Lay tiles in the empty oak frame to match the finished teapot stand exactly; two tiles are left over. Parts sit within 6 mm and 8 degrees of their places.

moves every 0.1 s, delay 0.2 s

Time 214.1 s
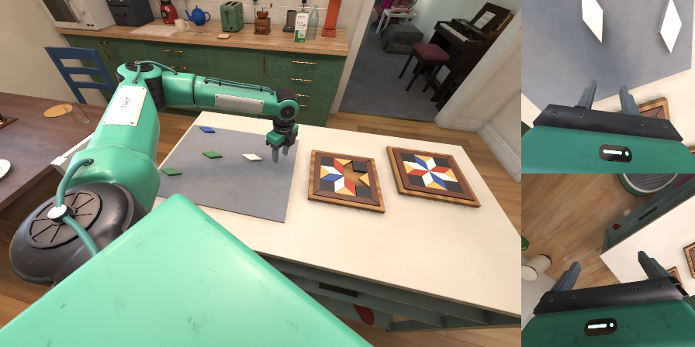C549 R653571239499600501421499562110e627510149 L517631380500600501573499568044e425558367 E538549

L463506515500496500500
L472508511500496501500
L481509507500497501500
L489508504500498500500
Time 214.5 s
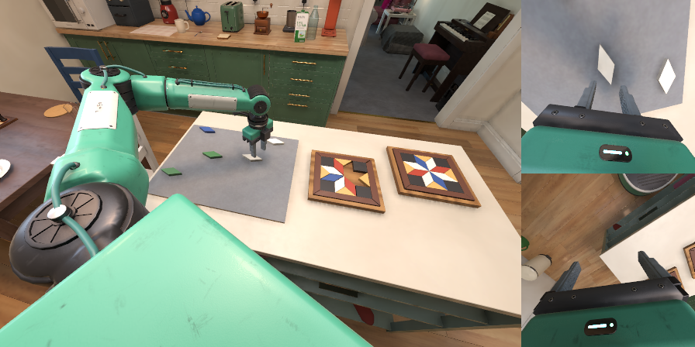C549 R653571239499600501421499562110e627510149 L498633389501600501569499573044e410559361 E538549

L495504502
hold
hold
hold
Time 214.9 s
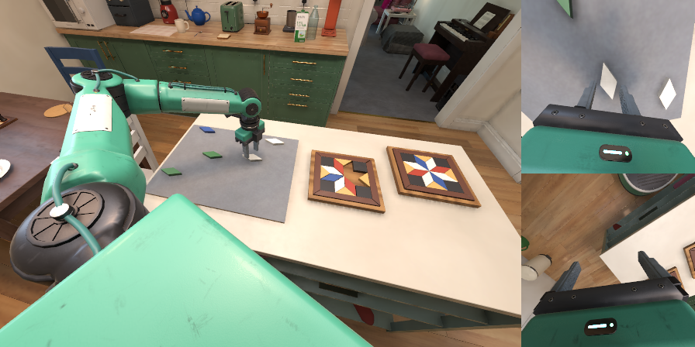C549 R653571239499600501421499562110e627510149 L492636391500600500566499575044e406560359 E538549

hold
L500499498
L501499498
hold
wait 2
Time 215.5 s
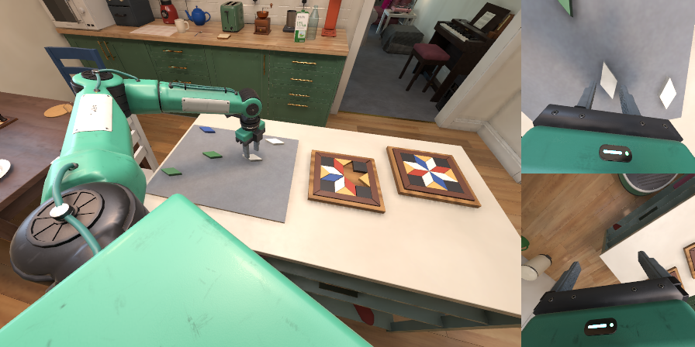C549 R653571239499600501421499562110e627510149 L493636391500600501566499575044e406560360 E538549

L499506500
L499512500
L499512500
L499510500
L499506499
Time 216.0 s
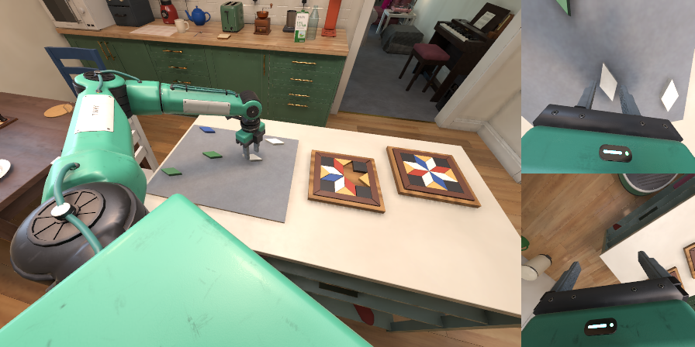C549 R653571239499600501421499562110e627510149 L493639391500600500566499575044e407561360 E538549

L500502499
hold
hold
L499499499500500500460
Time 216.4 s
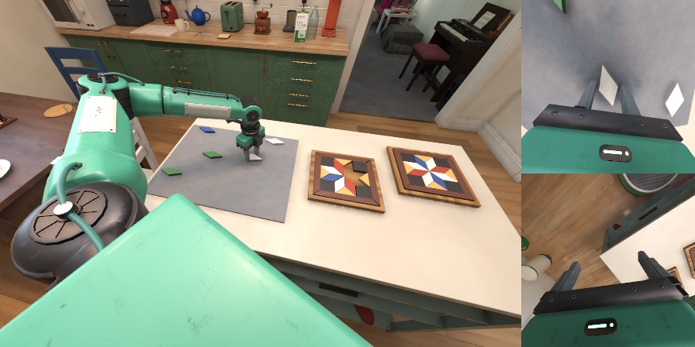C549 R653571239499600501421499562110e627510149 L493642391500600501566499575044e408562360 E538549

L499499499500500500460
L499499500500500500460
hold
hold
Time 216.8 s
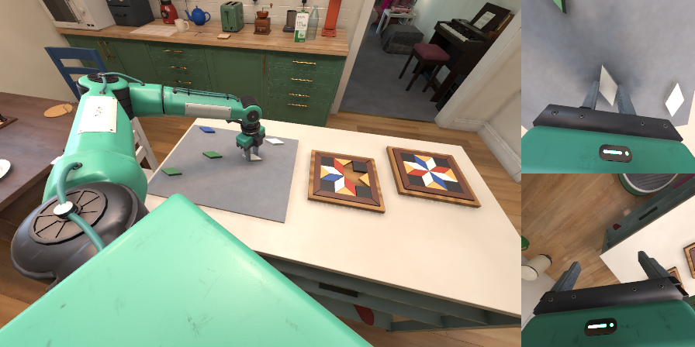C549 R653571239499600501421499562110e627510149 L493642391500600500566500575033e408562360 E538549

hold
L500491499
L501481499500499500500
L510475497500494500500
L521474495500488500500e515491508
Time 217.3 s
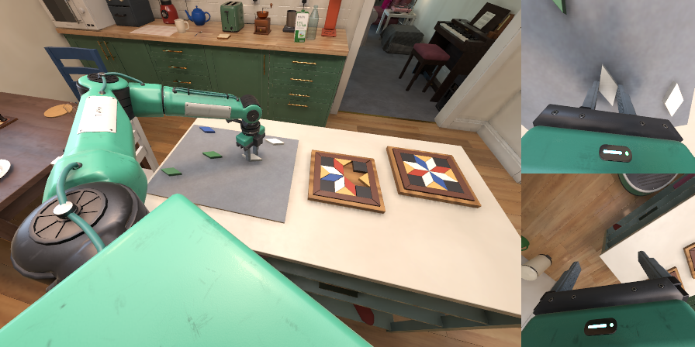C549 R653571239499600500421499562110e627510149 L493641391500600500566500575033e407561360 E538549

L534480493500484500500e527493514
L543487491500483500500e536495515
L549493490500482500500e543497516
L553495490500482500500
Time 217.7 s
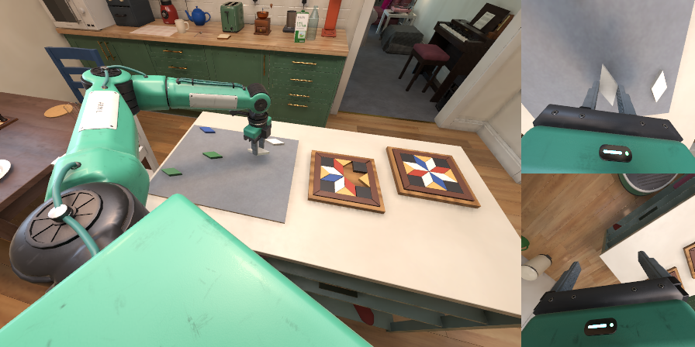C549 R653571239499600501421499562110e627510149 L502631390500600500553499585033e413558363 E538549

L555498489500482500500
L554499489500482499500
L553499489500482499500
L554498489501482499500e554501505
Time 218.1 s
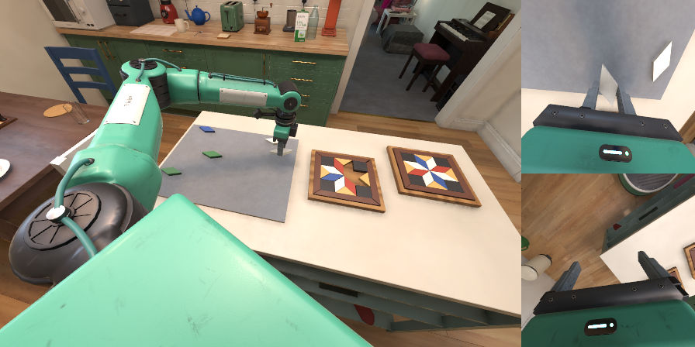C549 R653571239499600500421499562110e627510149 L524629385499600500528500596033e433557369 E538549

L555498489501482500500e556499501
L554499489500482500500e555501498
L553500489500482499500e554502495
L552501490500482499500
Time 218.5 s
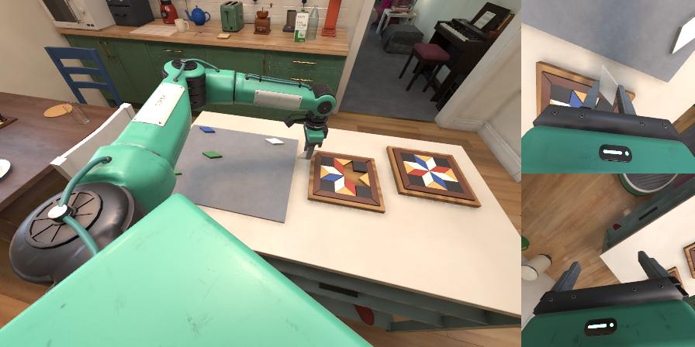C549 R653571239499600501421499562110e627510149 L548629380499600500501500600033e456558371 E538549

L549502491500482499500
L545505491501482499500
L537508493501482499500
L528511495500483499500
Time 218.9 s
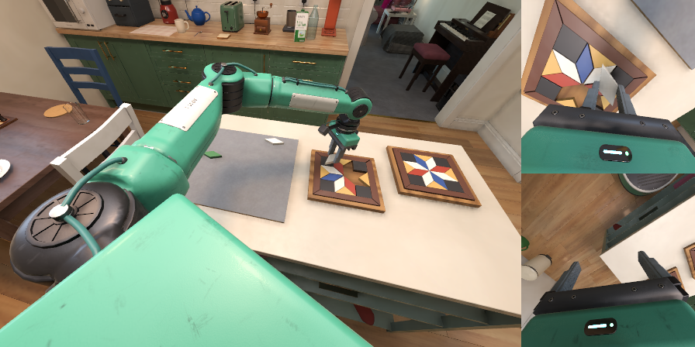C549 R653571239499600501421499562110e626510149 L569629376499600499477500597033e479560368 E538549

L517512497500487500500
L509511498501492500500
L503506499501496499500
hold
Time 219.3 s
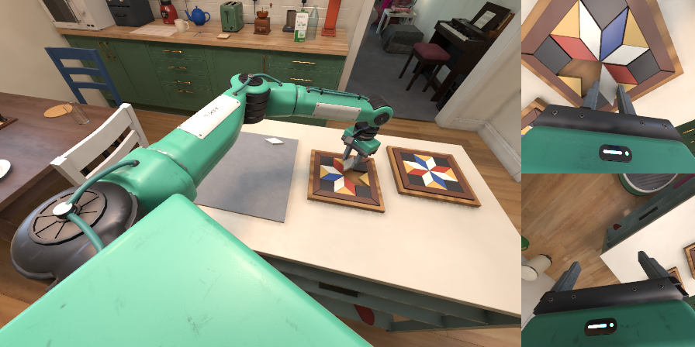C549 R653571239499600501421499562110e626510149 L584634373499600500451500587033e493564363 E538549

hold
hold
hold
hold
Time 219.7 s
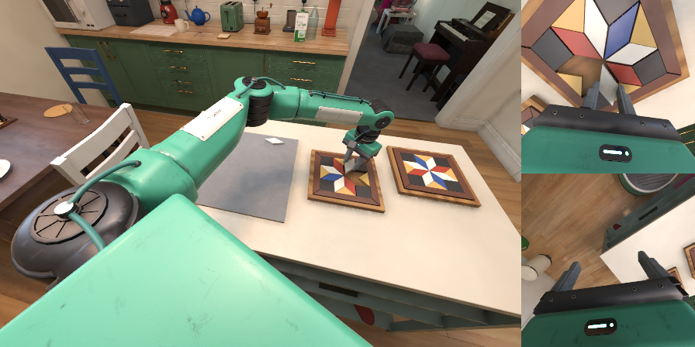C549 R653571239499600501421499562110e626510149 L586636373500600500448500585033e494565362 E538549

L498499500
L497499500e503498499
hold
hold
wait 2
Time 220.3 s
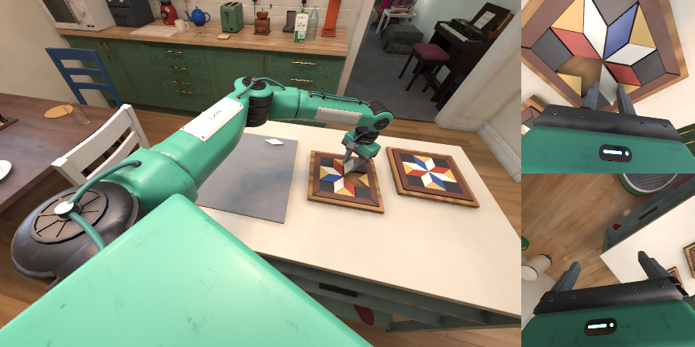C549 R653572239499600501421499562110e626510149 L585637373500600500448500585033e493565362 E538549

L499499500
L499500500
L499502500
L499504500
L498505500
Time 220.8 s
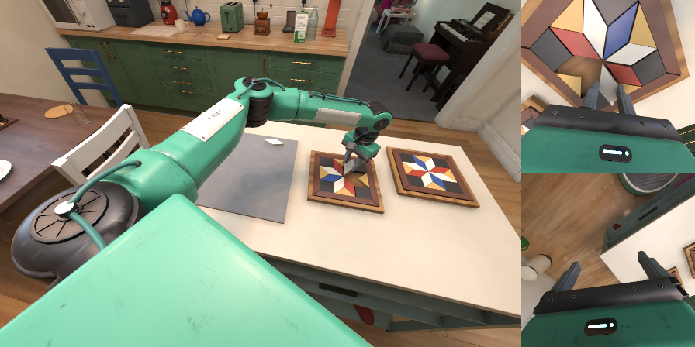C549 R653572239499600501421499562110e627510149 L585638373500600500448500585033e494565362 E538549

L498504500
L498503500
hold
hold
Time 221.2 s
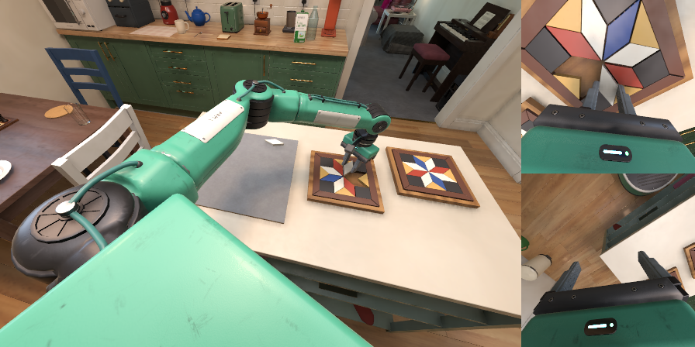C549 R653572239499600501421499562110e626510149 L585640373500600500448500585033e494567362 E538549

L499499499
hold
L499499500
L499499502
L499499502
hold
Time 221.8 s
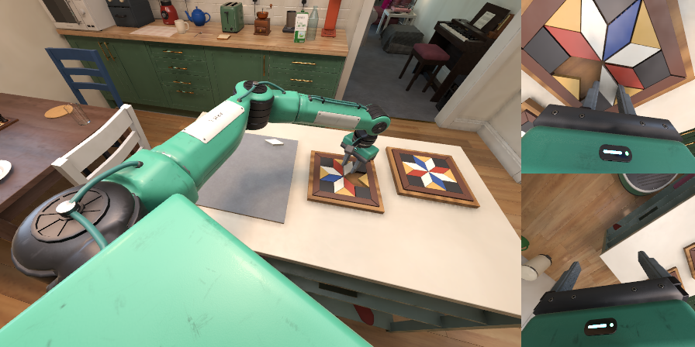C549 R653572239499600501421499562110e627510149 L586641373500600500448500585033e494567362 E538549

L498499500500500500510
L498499500500500500507
hold
hold
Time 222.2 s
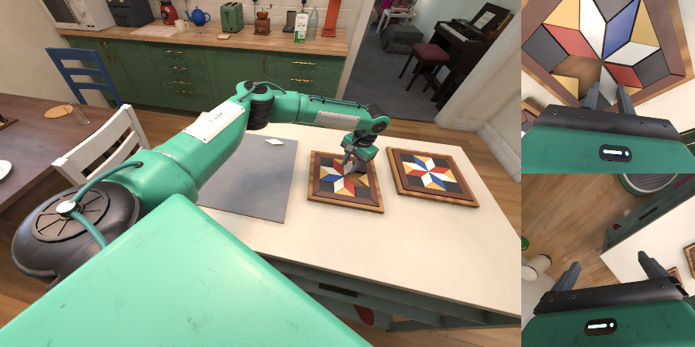C549 R653572239499600501421499562110e627510149 L586641374500600500448500585034e494567362 E538549

hold
hold
L499493500
L497487500500500500504
L490482505500502500500
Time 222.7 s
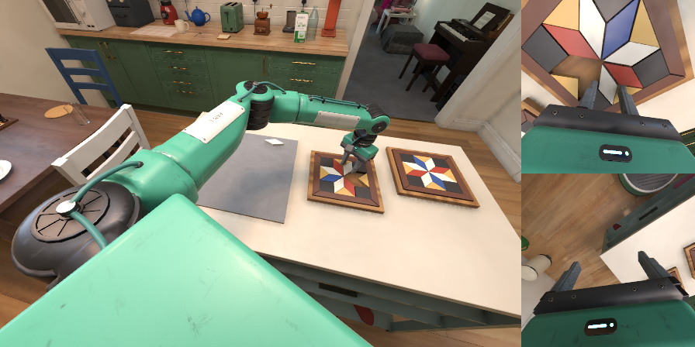C549 R653572239499600501421499562110e627510149 L586641374500600500448500585040e494567362 E538549

L481481511500505500500
L470485517500507500500
L461491521500508500500e467494512
L456494525499507500500e463494511
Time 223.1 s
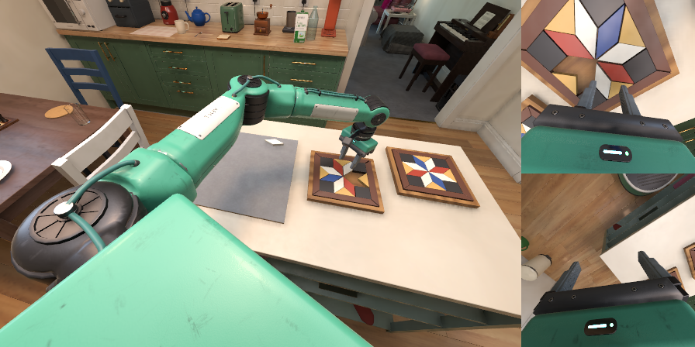C549 R653572239499600501421499562110e626510149 L582634377500600501451499587044e490564364 E538549

L454496527499507500500e461495509
L452499528500508500500
L452501527500508500500
L452499527500507500500
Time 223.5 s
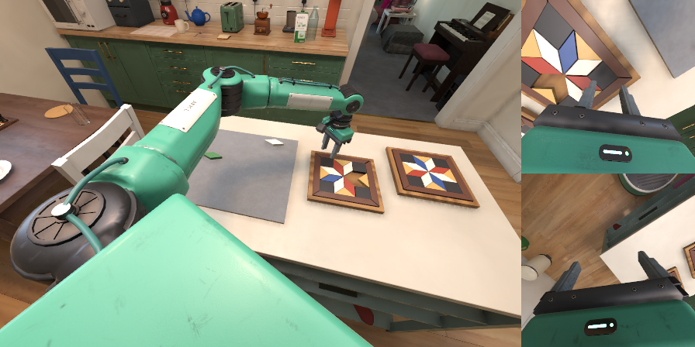C549 R653573239499600501421499562110e627510149 L564632387500600500461500592044e473562369 E538549

L452499527500507500500
L452500528500507500500e466499501
L453500527500507500500e470497500
L456501525500508501500e472501498
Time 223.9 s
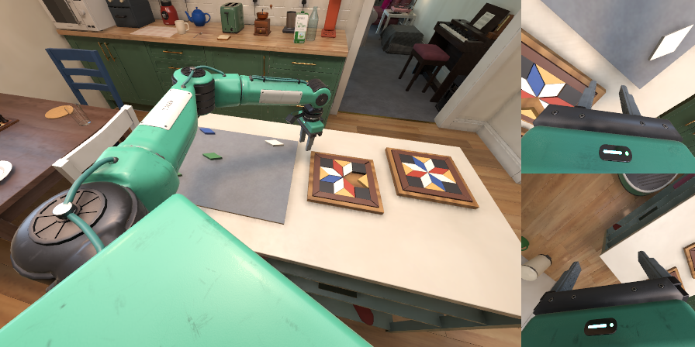C549 R653573239499600501421499562110e627511149 L544633400500600500472500596044e455563371 E538549

L460503523500508501500e478503498
L467508519500507500500e483504498
L473509515500507500500e487504498
L482509509501505500500e493503499
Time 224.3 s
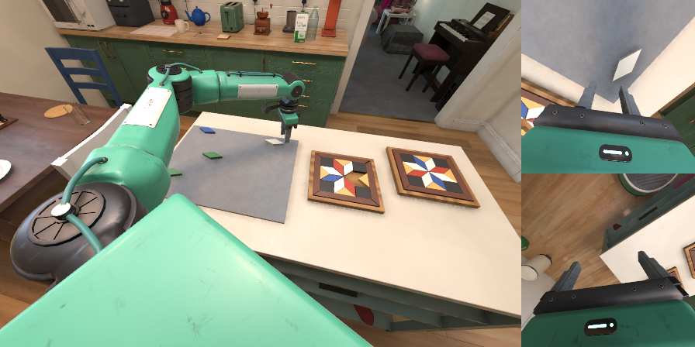C549 R653572239499600501421499562110e627510149 L525633411500600500484500599044e442561371 E538549

L490507504501503500500
L496503501
hold
L500499500500500500500
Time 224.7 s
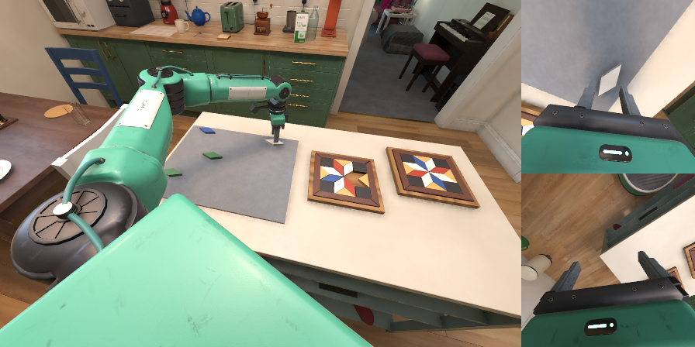C549 R653572239499600501421499562110e627510149 L517637416500600500491500600044e437562370 E538549

hold
L499500499
L500505499
L500511499
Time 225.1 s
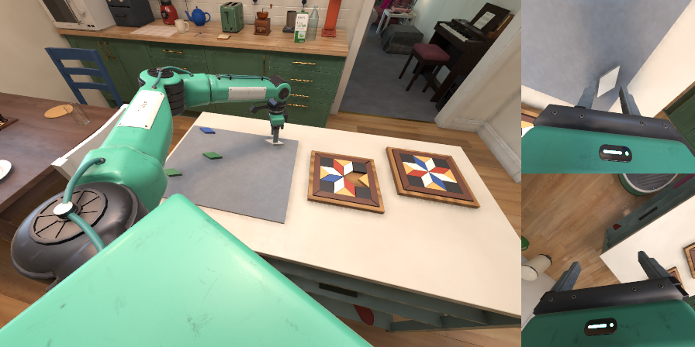C549 R653572239499600501421499562110e627510149 L517637416500600500492500600044e437563370 E538549

L500512499
L500509499
L499505499
L499502499
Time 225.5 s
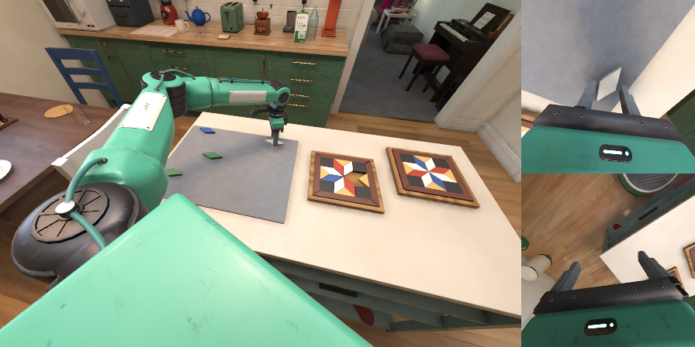C549 R653572239499600501421499562110e627510149 L517641416500600500492500600044e438564370 E538549

hold
L500500499500500500460
L500500499500500500460
L499499499500500500461
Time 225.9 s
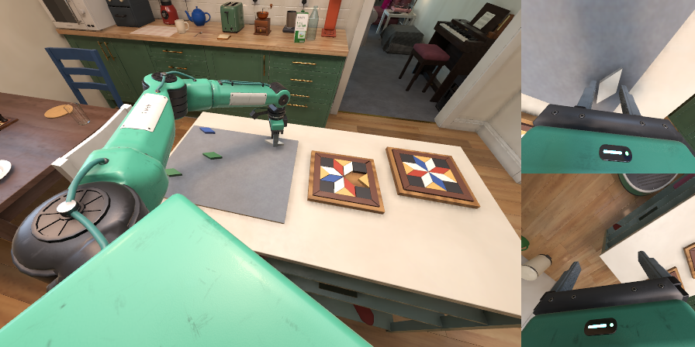C549 R653572239499600501421499562110e627510149 L517643416500600500492500600044e438565370 E538549

hold
hold
hold
L499490500
L501481498
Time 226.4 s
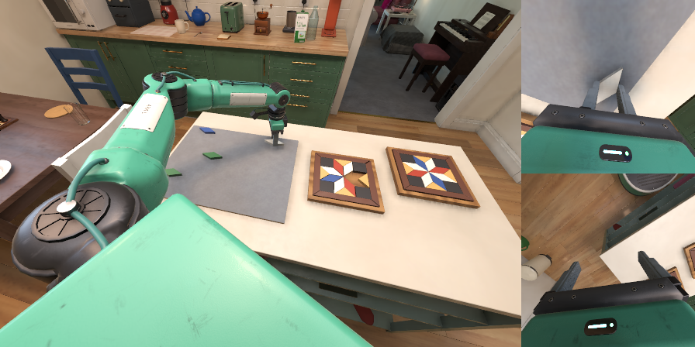C549 R653572239499600501421499562110e627510149 L517643416500600500492500600033e438565370 E538549

L508475492500501500500
L515475486500503500500
L525480479500504500500e516491503
L533487472500505500500e521492503
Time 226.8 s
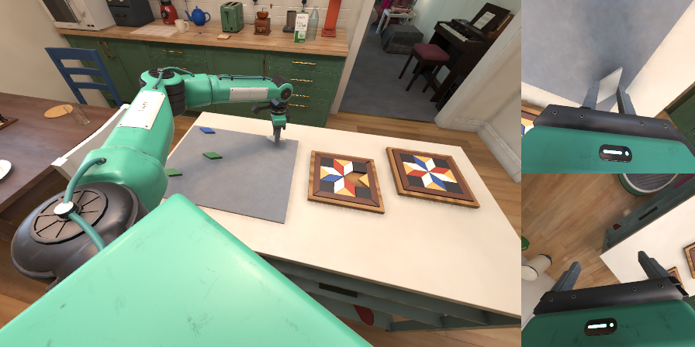C549 R653572239499600500421499562110e627510149 L518637415500600500492500600033e438563370 E538549

L538492468500505500500
L540495467500504500500
L540498466500504500500
L541499466500505500500e534500500
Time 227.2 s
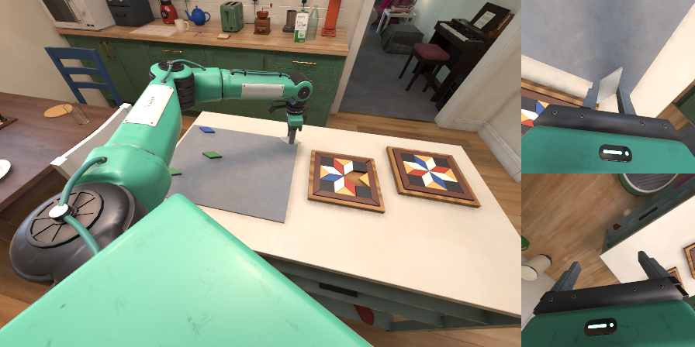C549 R653571239499600500421499562110e627510149 L534630402500600501500499600033e445559371 E538549

L542499465500505499500e536499499
L541499465500505499500e538499498
L540500465500504500500
L541498466500504500500
